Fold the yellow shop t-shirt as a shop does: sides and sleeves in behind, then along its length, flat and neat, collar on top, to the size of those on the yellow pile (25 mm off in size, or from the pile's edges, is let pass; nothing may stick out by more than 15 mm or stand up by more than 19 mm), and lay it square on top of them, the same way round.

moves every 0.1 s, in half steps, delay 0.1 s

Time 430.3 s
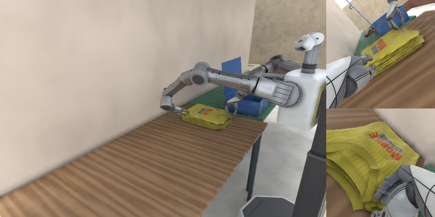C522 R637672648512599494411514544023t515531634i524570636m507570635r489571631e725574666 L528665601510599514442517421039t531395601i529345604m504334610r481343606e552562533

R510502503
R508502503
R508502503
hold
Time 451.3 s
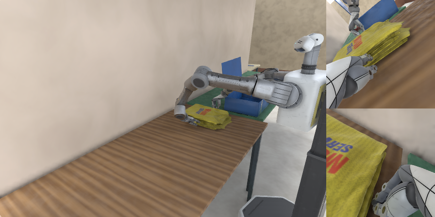C522 R614678687498598483427510567000t518544633i525554635m507553635r489555631e716597664 L550686605506599509439511422039t531395601i529345604m505335611r481343606e555569541

R497498491 L506500503
R497498491 L506500503m500498498
Ri501503500 L506500503
R497498493 Lm500497497
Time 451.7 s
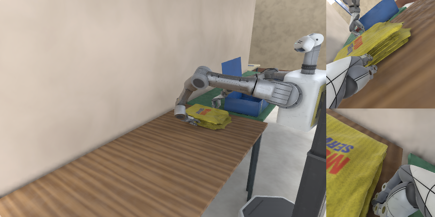C522 R614678686498599483427510567000t518544633i525553635m507553635r489555631e716597664 L550686606507599509439511422038t531395601i529345604m505336612r481343606e555569541

Rt501503499 Lm500497496
hold
Lm500497496
Rt501502499 Lm500496496
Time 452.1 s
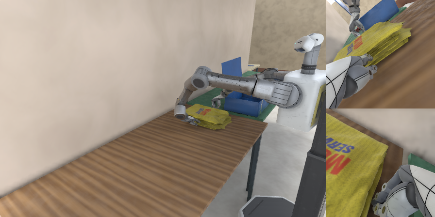C522 R614678686498598483427510567000t517544633i525553635m507553635r489555631e715597664 L550686606507599509439511422039t531395601i529345604m505336612r481343606e555570541

R501496496 Lm500496496
R503496494 L504498499
L506498499m500497496
R505496493 L507498497m500496495
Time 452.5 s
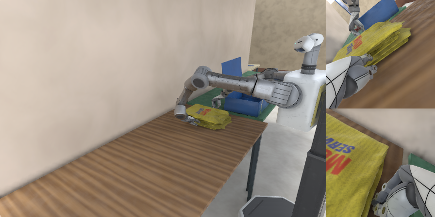C522 R614678686498598483427510567000t517543633i525553635m507553635r489555631e716597664 L550686606507599509439511421039t531395601i529345604m504334610r481343606e555569541

R507496491 L507498495m500497496
R507496491 L507498495m501498496
R507496491e500496500 L509498495m501498497
R509496491e500498500 L509498495m502498496
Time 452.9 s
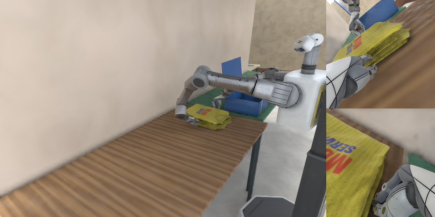C522 R615678685498598483427510567000t517543633i526553635m507553635r489555631e717597664 L551686606506599509439511421040t531395601i529345604m504333609r481343606e555569541

R509496491e502498500 L509498493m502499498
R510498489 L509498493
R508498489 L507498493m501502502
R507498491 L505498495m501503503
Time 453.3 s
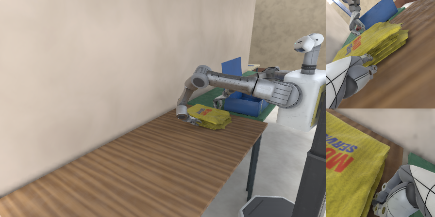C522 R617678683498599483427510567000t517543633i526554635m507553635r489555631e718595665 L553686605507599509439511421041t531395601i529345604m504332606r481343606e555568540

R505498493 L505500495m502503503
R505498493 Lm502504504
L505500497m502503503
Lm502502503
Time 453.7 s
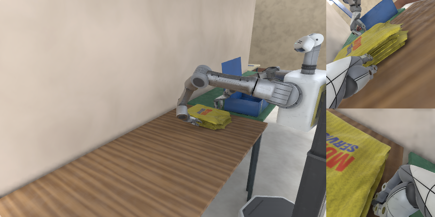C522 R618678682498598483427510567000t517543633i526554635m507553635r489555631e719595665 L553686604507599509439512421040t531395601i529345604m504334608r481343606e555568539

Rt501503499
Lm501500502
Lm500500501
hold
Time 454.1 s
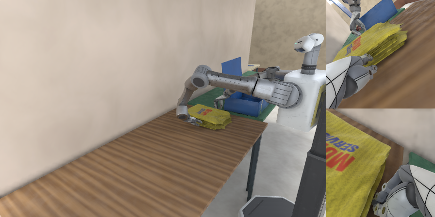C522 R618678682498598483427510567000t518543633i526554635m507553635r489555631e719595665 L554686604507599509439511422039t531395601i529345604m506335611r481343606e555568539

Lm500498499
hold
L504500501m499498498
R501498496 L504498503m499498497
L506498503
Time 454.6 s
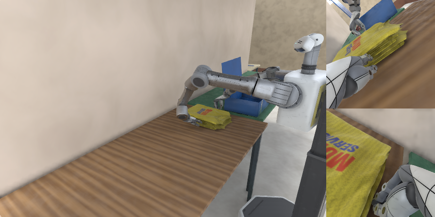C522 R618678682498598483427510567000t518543633i526554635m507553635r489555631e719595665 L553686604507599509439511422039t531395601i529345604m506335611r481343606e555568540

R503498496 L506498501
R503498494 L508498499m499497497
R505498495 L509498497
R505498493 L509498495m500497496
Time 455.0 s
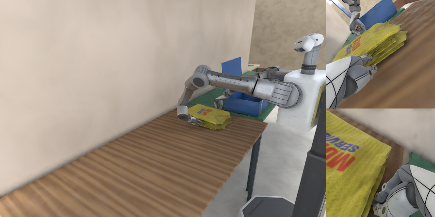C522 R618678682498598483427510567000t518543633i526554635m507553635r489555631e720595665 L554686604507599509439511422039t531395601i529345604m504335611r481343606e555568540

R505498493 L509498493m501498497
R505498493 L509498493m501497496
R505498493 L507498495m502498497
R505498493 L507498495
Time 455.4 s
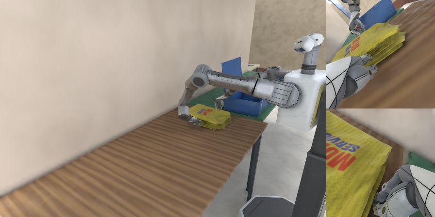C522 R619678681498598483427510567000t518544633i526554636m507553635r489555631e720594665 L556686603507599509439511421039t531395601i529345604m503334610r481343606e555567539

R505498495 L507496495
R505498495 L507498495m502499499
L507498495m502499500
R503498496
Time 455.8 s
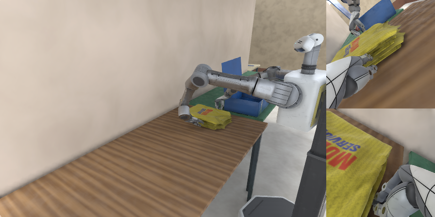C522 R620678680498598483427510567000t518544633i526554636m507553635r489555631e721594665 L557686602506599509439511421040t531395601i529345604m504334608r481343606e554566539

hold
Lm502499499
hold
Lm502500500
Lm502501501
Lm502502501
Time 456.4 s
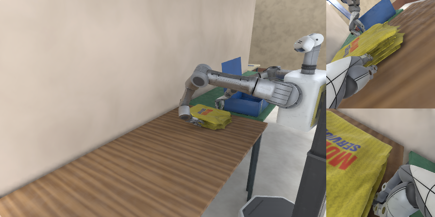C522 R620678680498598483427510567000t518544633i526554636m507553635r489555631e721594665 L557686602507599509439511421040t531395601i529345604m505333610r481343606e554566538

Rt501503499 Lm501501500
R501498496i500502500 Lm501498497
R499498494 L502500498m500498498
L502502498m500499498
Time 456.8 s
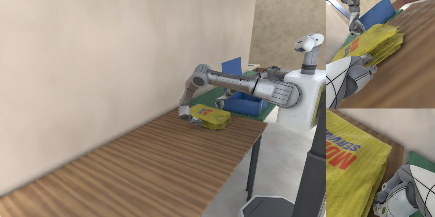C522 R620678680498598483427510567000t518544633i525554636m507553635r489555631e721594665 L557686602507599509439511422039t531395601i529345604m506335611r481343606e554566538

R497500493i501502500 Lm500498498
R499500492 Lm499499499
L505498497m499500500
R501500492 L507498497m499499499
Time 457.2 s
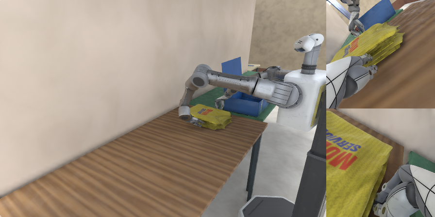C522 R620678680498598483427510567000t517543633i525553635m507553635r489555631e721594665 L557687602507599509439511422039t531395601i529345604m506334610r481343606e554567538

R503500490 L507498495
R505500491t501506499i500498499m500496500r500496500 L505498495
R505498491t504519494i498490496m499492498 L507498495
R505498493t506532486i495484492m499489495 L507500495m502498498
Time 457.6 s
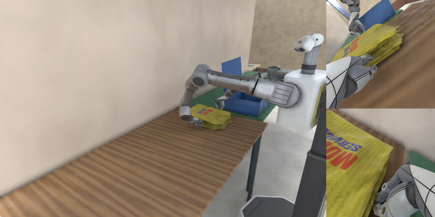C522 R620678679498598483427510567000t517543633i525553635m507553635r489554631e722594665 L558687601507599509439511421039t531395601i529345604m503335610r481343606e554566538

R505498493t507535483i494482491m499489494 L507500495
Rt507534483 L507498495m503498498
R503498492 L507498495
R505498495t506529485m500496498 L507498495m503498497
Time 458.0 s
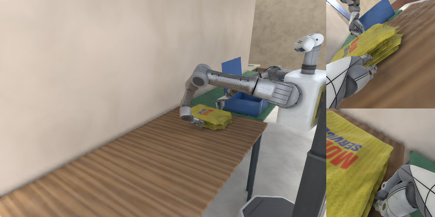C522 R621678678498598483427510567000t519551632i527555636m505545632r489551631e722594665 L559687600507599509439511421039t531395601i529345604m503334610r481343606e554566537

R505498495i493477489m500499499 L507498495
Ri492476489 Lm503498498
Rt503529484 Lm503499499
Rt503528484i492475488
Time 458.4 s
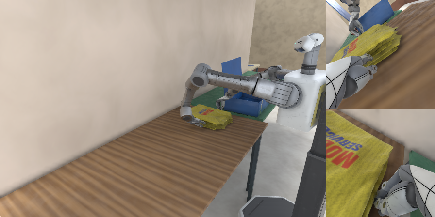C522 R622678677498598483427510567000t519553632i527558637m506542630r489551631e723593665 L560687600507599509439511421040t531395601i529345604m505334609r481343606e554565537

Rt503528485m500499500 Lm502497496
R501498496t503528485i491476489 Lm502499498
Rt503528485
Rt503528484i491476489 Lm501500499
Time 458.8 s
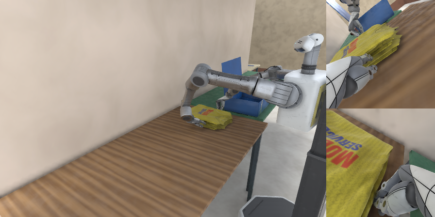C522 R622678677498598483427510567000t519553632i528556636m506543631r489551631e723593665 L560687600507599509439511421040t531395601i529345604m506333609r481343606e554565537

Rt503528484
Rt503528484 Lm500500501
Rt503528484 Lm500499499
Rt503528484 Lm499500501
Rt503528484
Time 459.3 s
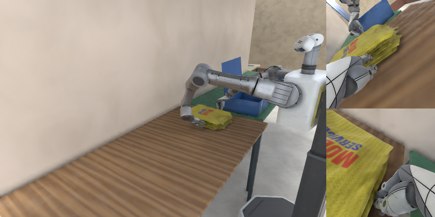C522 R622678677498598483427510567000t519553633i528556636m506543631r489551631e723593665 L560687600507599509439511422040t531395601i529345604m506334609r481343606e554565537

Rt503528484
Rt503528484
Rt503528484 Lm499501500
Rt503528484 Lm499501501
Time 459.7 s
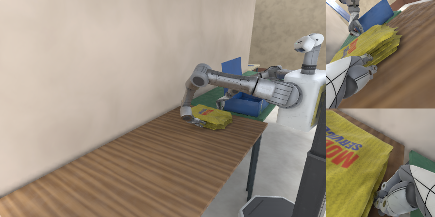C522 R622678677498598483427510567000t519553633i528556636m506543631r489551631e723593665 L560687600507599509439511422040t531395601i529345604m506334610r481343606e554565537

Rt503528484 Lm499500499
Rt503528484 Lm499500499
Rt503528484
Rt503528484 Lm499500500
Rt503528484 Lm499499499
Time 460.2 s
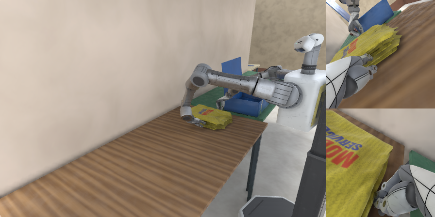C522 R622678677498598483427510567000t519553633i528556636m506543631r489551631e723593665 L560687600507599509439511422039t531395601i529345604m505335610r481343606e554565537

Rt503528484
Rt503528484 Lm499499500
Rt503528484
Rt503528484 Lm499500500
Rt503528484 Lm499499498
Rt503528484
